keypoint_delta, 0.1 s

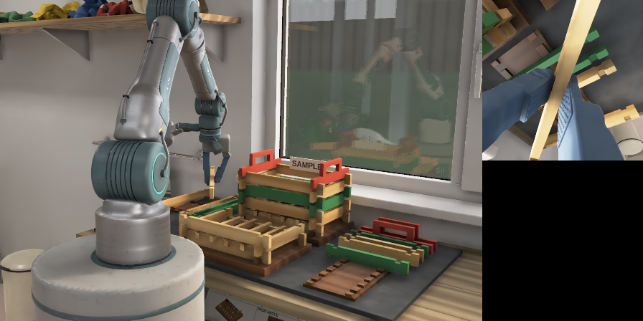R -94 368 1617, -2 98 19, -100 -1 -4, 11. Base. Camera 526, 0 18 98, 100 -1 0

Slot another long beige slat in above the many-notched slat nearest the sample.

R533499455482501499504501493 B500500500
